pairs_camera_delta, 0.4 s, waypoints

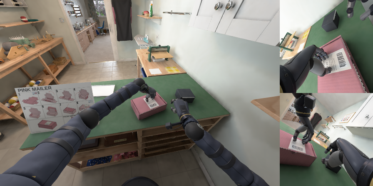R 209 81 606, -3 11 99, -3 -99 10, 9, tips 14 29 124, 15 64 125, 6 44 75, -10 40 66, -21 39 60. L 79 48 722, -4 70 71, -78 42 -46, 33, tips 14 -23 124, 21 -71 125, 4 -71 125, -13 -72 122, -28 -74 109. Base. Head -3 42. Camera 605, 0 -74 -67

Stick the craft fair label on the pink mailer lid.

R: position x=+0 y=+0 z=+1 grip=+1 thumb thumb_x=+0 thumb_y=+0 thumb_z=+0 index index_x=+0 index_y=+0 index_z=+0 middle middle_x=+0 middle_y=+0 middle_z=+0 ring ring_x=+0 ring_y=+0 ring_z=+0 little little_x=+0 little_y=+0 little_z=+0 | L: position x=+14 y=+26 z=-20 rotation rx=-0.6 ry=-0.3 rz=+0.3 grip=+2 thumb thumb_x=+2 thumb_y=+1 thumb_z=+0 index index_x=+1 index_y=-1 index_z=+1 middle middle_x=+0 middle_y=+0 middle_z=+0 ring ring_x=+0 ring_y=+0 ring_z=+0 little little_x=+0 little_y=+0 little_z=+0 | base forward=+0 left=+0 turn_left=+0.0
